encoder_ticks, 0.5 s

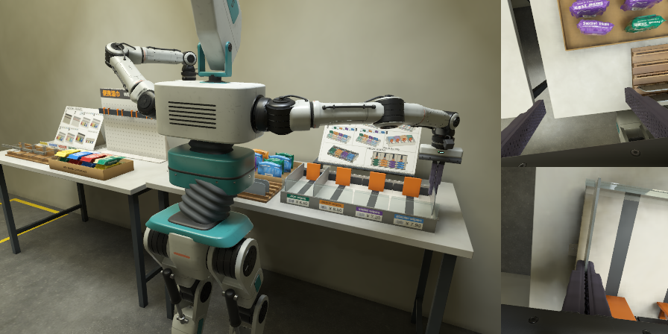R joints 102 69 -121 39 -72 81 148, 415 -701 102, 0 0 -100, 1 100 0, 2. L joints -23 125 36 107 123 -87 34, 396 333 292, 0 0 -100, 0 -100 0, 128. Torso joints 362. Base. Camera -873 -569 531, 87 40 -30, 43 -90 2
3203,2835,677,2494,1228,2970,3735,2,1786,3471,2452,3270,3444,1054,2440,128,362,0,0,2048

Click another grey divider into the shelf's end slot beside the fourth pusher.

3152,2820,684,2468,1258,2941,3720,0,1785,3473,2453,3269,3445,1054,2440,128,362,0,0,2048
